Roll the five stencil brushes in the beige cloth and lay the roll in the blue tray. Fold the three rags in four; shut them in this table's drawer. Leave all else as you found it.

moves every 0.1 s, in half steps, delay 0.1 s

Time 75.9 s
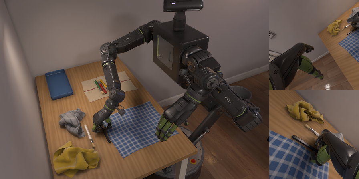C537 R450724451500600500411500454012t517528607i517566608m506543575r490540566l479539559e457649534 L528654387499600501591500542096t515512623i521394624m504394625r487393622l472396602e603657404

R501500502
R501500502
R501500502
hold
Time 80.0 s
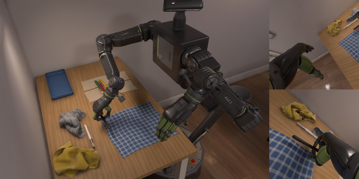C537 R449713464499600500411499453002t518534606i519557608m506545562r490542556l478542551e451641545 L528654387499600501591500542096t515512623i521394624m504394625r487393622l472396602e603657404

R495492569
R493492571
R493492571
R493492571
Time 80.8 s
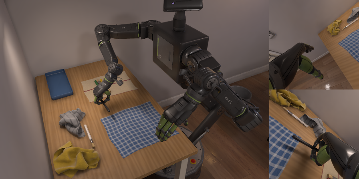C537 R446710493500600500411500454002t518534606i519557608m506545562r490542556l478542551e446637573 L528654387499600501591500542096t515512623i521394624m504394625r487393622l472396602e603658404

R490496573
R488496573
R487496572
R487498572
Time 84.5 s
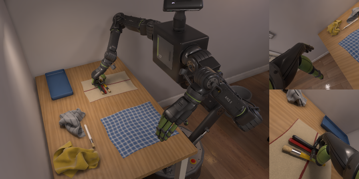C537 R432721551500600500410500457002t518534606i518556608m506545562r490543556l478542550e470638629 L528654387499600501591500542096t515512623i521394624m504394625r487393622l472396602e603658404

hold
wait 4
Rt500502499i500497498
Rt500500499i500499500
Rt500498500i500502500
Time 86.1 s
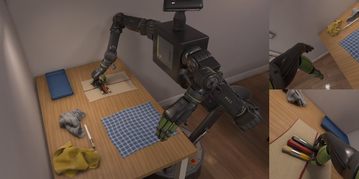C537 R432721551500600500410500457018t517522607i517567608m506544572r490540562l478539557e470638629 L528654387499600501591500542096t515512623i521394624m504394625r487393622l472396602e603658404

Rt500501500r500500502l501500502
Rt500502499m500500501r500500502
Rr500500502
Rt500502500r500500502
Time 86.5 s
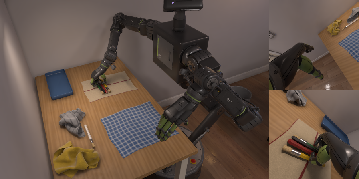C537 R432721551500600500410500457016t517524606i517567608m506543574r490540564l479539559e470638629 L528654387499600501591500542096t515512623i521394624m504394625r487393622l472396602e603658404

Rt500503500
R502490499t500501501i500502500
R504462499
R506438493
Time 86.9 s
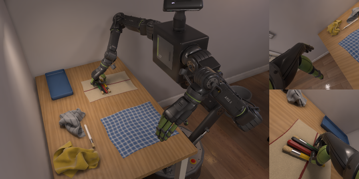C537 R433718551500600500410500457015t517526606i517568608m506544574r490540566l479539559e471638630 L528654387499600501591500542096t515512623i521394624m504394625r487393622l472396602e603658404

R505448481
R504470466499500498500
R504482449
R501484437
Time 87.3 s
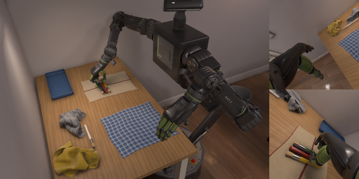C537 R434710544500600500410500457015t517526607i517569608m506544574r490540566l479539559e467636627 L528654388499600501591500542096t515512623i521394624m504394625r487393622l472396602e603658404

R501486425
R499488415e441492420
R500488406
R501488399
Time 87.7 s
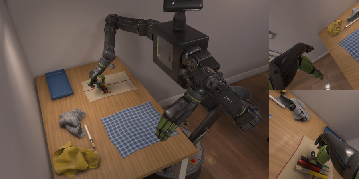C537 R433708526500600500410500457015t517526607i517569608m506544574r490540566l479539559e455635610 L528654387500600501591500542096t515512623i521394624m504394625r487393622l472396602e603658404

R502492396
R501492392
R499492393
R500494397
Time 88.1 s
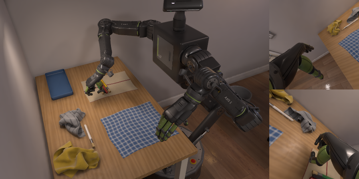C537 R433706502501600500410501457015t517526607i517569608m506544574r490540566l479539559e447635587 L528654387500600501591500542096t515512623i521394624m504394625r487393622l472396602e603658404

R501496403
R500498408
R501500409
R501504409
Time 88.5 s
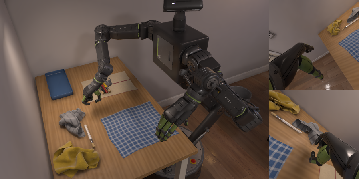C537 R433706484501600501410501457015t517526607i517569608m506544574r490540566l479539559e446637571 L528654387500600501591500542096t515512623i521394624m504394625r487393622l472396602e603658404

R502510405
R502518400
R502522400
R502524405
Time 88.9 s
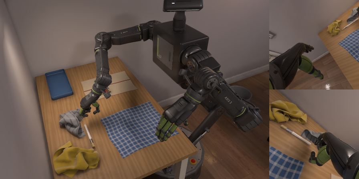C537 R434709463501600501410501457015t517526607i517569608m506544574r490540566l479539559e449640551 L528654387500600501591500542096t515512623i521394624m504394625r487393622l472396602e603658404

R501524414
R500524423
R500518440e543538440
R500512461e533536459
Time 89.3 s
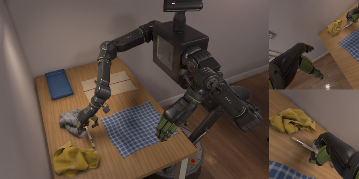C537 R434715442501600500410501457015t517526607i517569608m506544574r490540566l479539559e460648529 L528654387500600501591500542096t515512623i521394624m504394625r487393622l472396602e603657404

R499508486e518522480
R499502498e507512491
Re502504495
hold
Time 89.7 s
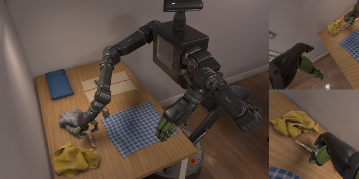C537 R434717440500600500410500457015t517526607i517569608m506544574r490540566l479539559e462651527 L528654387500600501591500542096t515512623i521394624m504394625r487393622l472396602e603657404

hold
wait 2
R500496504
hold
hold
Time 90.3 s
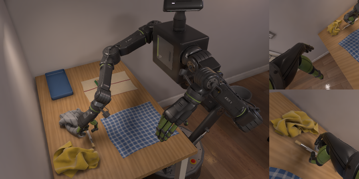C537 R434716440500600500410500457015t517526607i517569608m506544574r490540566l479539559e462650527 L528654387499600501591500542096t515512623i521394624m504394625r487393622l472396602e603657404

hold
R501500502
R501504502
R503508503
R501510504e506516498
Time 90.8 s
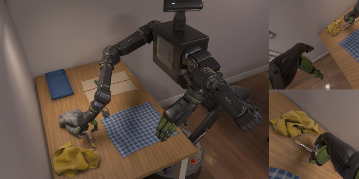C537 R434717440500600500410500457015t517526607i517569608m506544574r490540566l479539559e462651527 L528654387499600501591500542096t515512623i521394624m504394625r487393622l472396602e603657404

R501510502e507518497
R501510502e509516494
R503508501e507510495
R503510503e506512493
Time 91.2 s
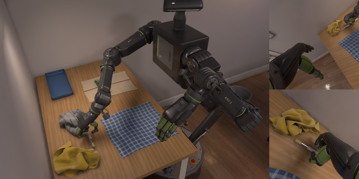C537 R434719440500600500410500457015t517526607i517569608m506544574r490540566l479539559e463654527 L528654387499600501591500542096t515512623i521394624m504394625r487393622l472396602e603657404

R501510502
R501508502500500500500
R501508502
R501508504
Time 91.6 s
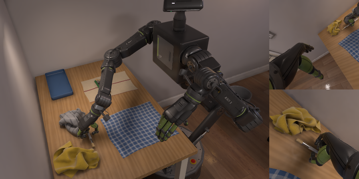C537 R434722440500600500410500457015t517526607i517569608m506544574r490540566l479539559e464656527 L528654387499600501591500542096t515512623i521394624m504394625r487393622l472396602e603657404

R501506504
R501504504
R501502502
hold
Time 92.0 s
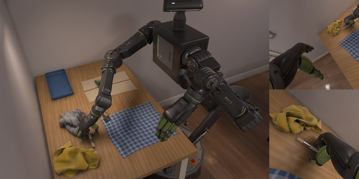C537 R434724440500600500410500457015t517526607i517569608m506544574r490540566l479539559e464657526 L528654387499600501591500542096t515512623i521394624m504394625r487393622l472396602e603657404

hold
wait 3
R501500502
hold
R501502504
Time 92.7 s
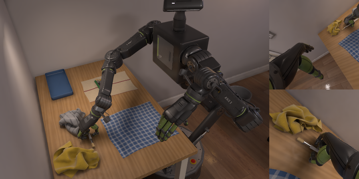C537 R434724440500600500410500457015t517526607i517569608m506544574r490540566l479539559e464657526 L528654387499600501591500542096t515512623i521394624m504394625r487393622l472396602e603657404

hold
hold
R501498502t500501500i500499500
Rt500505500i500495500
hold
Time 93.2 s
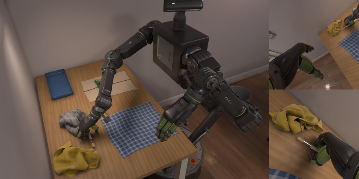C537 R434725440500600500410500457014t517527607i517567608m506544574r490540566l479539559e464657526 L528654387499600501591500542096t515512623i521394624m504394625r487393622l472396602e603657404

Ri500495500
Ri500495500
Rt500501500i500495500
Rt500496500i501495500
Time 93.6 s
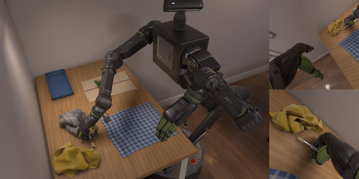C537 R434725440500600500410500457007t517531607i518562608m506544574r490540566l479539559e464657526 L528654387499600501591500542096t515512623i521394624m504394625r487393622l472396602e603657404

Rt500496500i501495500
Ri501495500
Ri500495500
Ri500495500
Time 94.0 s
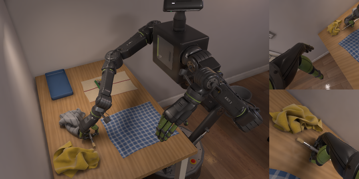C537 R434725440500600500410500457007t517527607i519555608m506544574r490540566l479539559e464657526 L528654387499600501591500542096t515512623i521394624m504394625r487393622l472396602e603657404

Rt500502499i500499499
Rt501505499i501497498m500500499r500500498l500500499
Rt501506498i501496497m500500497r500500497l500500497
R501500504l501500497
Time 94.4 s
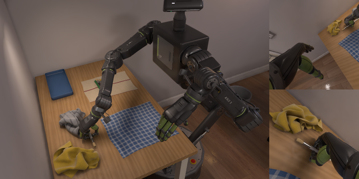C537 R434725440500600500410500457003t518530606i519554608m506544573r490540564l479539558e464657526 L528654387499600501591500542096t515512623i521394624m504394625r487393622l472396602e603657404

Rt500504498i501494497m500500497r500500497
R501502502t500503499i501495498m500500497r500500497l501501497
Rm500500497
Rm500500497r500500497
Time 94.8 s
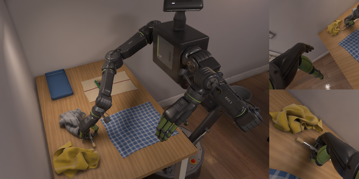C537 R434725440500600500410500457002t518532606i519555608m506544569r490540561l479540555e465657526 L528654387499600501591500542096t515512623i521394624m504394625r487393622l472396602e603657404

Rm500500497r500501497l500500498
R501500502
Rm500500497r500501497l500500498
hold
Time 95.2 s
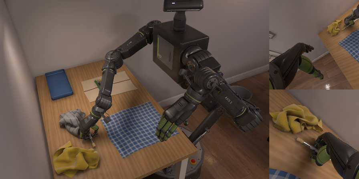C537 R434725440500600500410500457002t518532606i519555609m506544566r490541558l479540553e465657526 L528654387499600501591500542096t515512623i521394624m504394625r487393622l472396602e603657404

hold
R501494504m500501498r499501499l500501499
R501486504
R501476502
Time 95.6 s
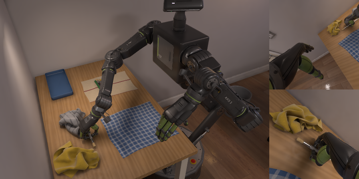C537 R434725440500600500410500457002t518532607i519555609m506544564r490541557l479540552e464657526 L528654387500600501591500542096t515512623i521394624m504394625r487393622l472396602e603657404

R501470504r500502499l500501499
R506468509
R506468515
R511466532
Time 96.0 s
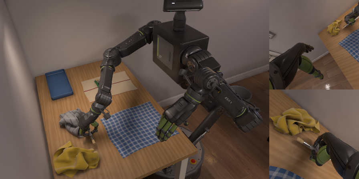C537 R435718442500600500410500457003t518532607i519555609m506545563r490543556l478542551e461653529 L528654387499600501591500542096t515512623i521394624m504394625r487393622l472396602e603657404

R516464552500498500500
R517466564
R517474571
R517482571
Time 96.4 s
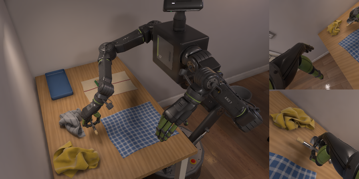C537 R437712452500600500410500456003t518532607i519555609m506545563r490543556l478542550e455650538 L528654387499600501591500542096t515512623i521394624m504394625r487393622l472396602e603657404

R514488568
R514494568
R511494573
R512494575
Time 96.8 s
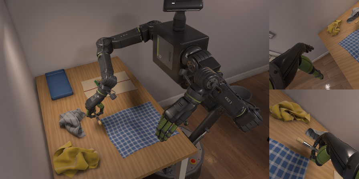C537 R440710468500600500410500456003t518532607i519555609m506545563r490543556l478542550e449648555 L528654387499600501591500542096t515512623i521394624m504394625r487393622l472396602e603658404

R510494575502498499500
R510494575
R509494578
R508496581
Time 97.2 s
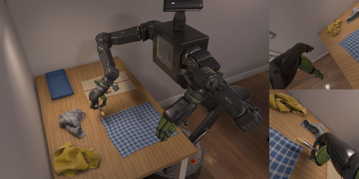C537 R442709484500600500410500455003t518532607i519555609m506545563r490543556l478542550e447647570 L528654387499600501591500542096t515512623i521394624m504394625r487393622l472396602e603658404

R505496580
R505496580t499501498i501493496
R505496580
R505498578500498500500
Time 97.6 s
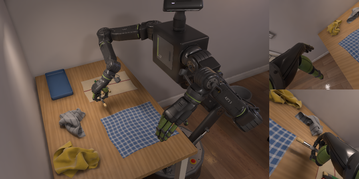C537 R443709499500600500410500456003t518532606i519555609m506545563r490543556l478542550e447646582 L528654387499600501591500542096t515512623i521394624m504394625r487393622l472396602e603658404

R504498576
R501498575
R499498575
R498500572
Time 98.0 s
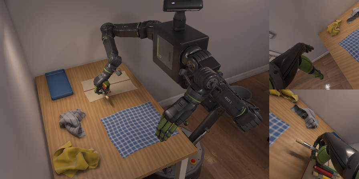C537 R444708517500600500411500455003t517531606i520554609m506545563r490543556l478542550e453644603 L528654387499600501591500542096t515512623i521394624m504394625r487393622l472396602e603658404

R495502571
R494506573500498500500
R494512578
R491518581
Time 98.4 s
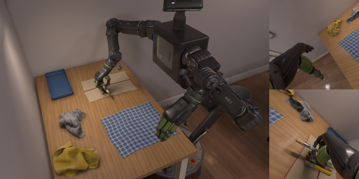C537 R443710532500600500411500454003t517531606i520554609m506545563r490543556l478542550e462642619 L528654387499600501591500542096t515512623i521394624m504394625r487393622l472396602e603658404

R489520577
R491520570500498500500
R492520561
R492518550
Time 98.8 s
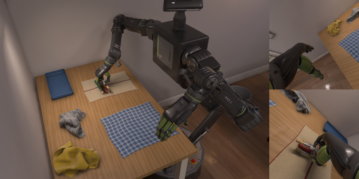C537 R441715547500600500412500453003t517531606i520554609m506545563r490543556l478542550e473641631 L528654387499600501591500542096t515512623i521394624m504394625r487393622l472396602e603658404

R492512535
R497504519
hold
R500500500
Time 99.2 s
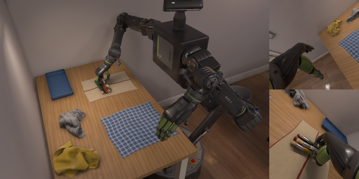C537 R440716552500600500412500453003t517531606i520554609m506545563r490543556l478542550e476640634 L528654387499600501591500542096t515512623i521394624m504394625r487393622l472396602e603658404

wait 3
R500500500
hold
R500500500
hold
hold
R500500500
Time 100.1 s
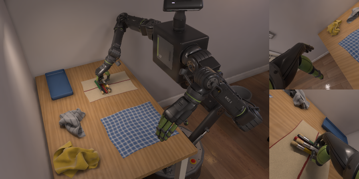C537 R440717552500600500412500453003t517531606i520554609m506545563r490543556l478542550e476640634 L528654387499600501591500542096t515512623i521394624m504394625r487393622l472396602e603658404

R499502496500502500500
R498504494500504500500
R498506494500504500500
R498508494500504500500t501502499
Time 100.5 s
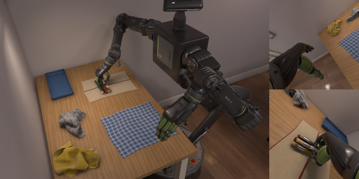C537 R439718551500600500411500455003t517531606i520554609m506545563r490543556l478542550e474641633 L528654387499600501591500542096t515512623i521394624m504394625r487393622l472396602e603658404

R499508496
R500506500
R499506503
R499508503
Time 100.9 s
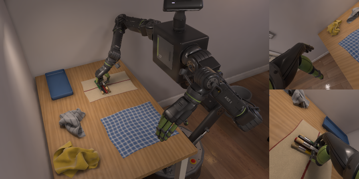C537 R439719550500600500410500456003t518531607i520554609m506545563r490543556l478542550e473642632 L528654387499600501591500542096t515512623i521394624m504394625r487393622l472396602e603658404

R500508500
R500506500
R500504500
hold
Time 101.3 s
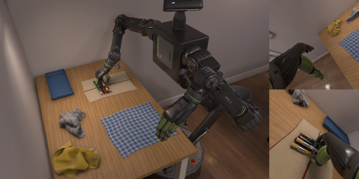C537 R439721550500600500410500456003t518531607i520554609m506545563r490543556l478542550e473642631 L528654387499600501591500542096t515512623i521394624m504394625r487393622l472396602e603658404

R501500502
hold
hold
hold
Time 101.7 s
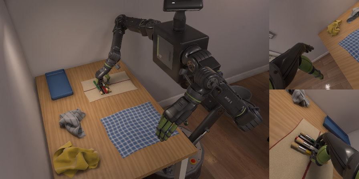C537 R439721550500600500410500456003t518531607i520554608m506545563r490543556l478542550e473642631 L528654387499600501591500542096t515512623i521394624m504394625r487393622l472396602e603658404

hold
hold
hold
Rt500501499i500496497
Rt500501500i500499500
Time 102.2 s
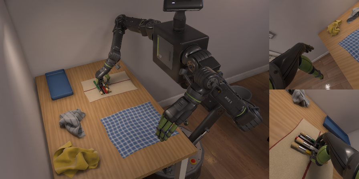C537 R439721550500600500410500456003t518531607i519554608m506545563r490543556l478542550e473642631 L528654387499600501591500542096t515512623i521394624m504394625r487393622l472396602e603658404

Rt500498500i500501500
Rt500496501i500503500
Rt500495500i500504500
hold
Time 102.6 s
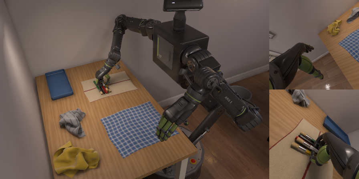C537 R439721550500600500410500456007t518528607i519556608m506545563r490543556l478542550e473642631 L528654387499600501591500542096t515512623i521394624m504394625r487393622l472396602e603658404

Rt500499499
Rt500503499i500502500
Rt500504500
hold
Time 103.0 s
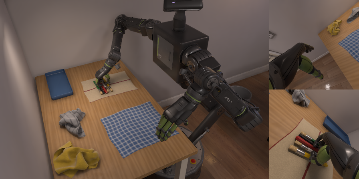C537 R439721550500600500410500456008t518529607i519559608m506545563r490543556l478542550e473642631 L528654387499600501591500542096t515512623i521394624m504394625r487393622l472396602e603658404

Rt500502500
hold
hold
hold
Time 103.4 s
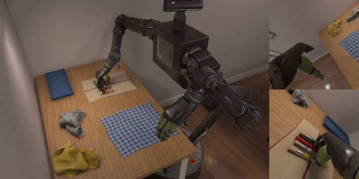C537 R439721550500600500410500456007t518530607i519560608m506545563r490543556l478542550e473642631 L528654387499600501591500542096t515512623i521394624m504394625r487393622l472396602e603658404

hold
R500492500t499496500i499507500m500500502r500499501l500499501
R498484501t499494500i498510500m500499506r500499502l501497503
R497476503r500498506l500499504
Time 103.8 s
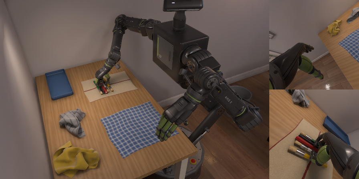C537 R439720550500600500410500456010t518529607i519563608m506545564r490543556l478541551e473642632 L528654387499600501591500542096t515512623i521394624m504394625r487393622l472396602e603658404

R495472504m500500506r500499504l501499503
R493468505m500500506r500498507l501500506
R488466507500498500500i500500499
R474462517500492500500r500499505
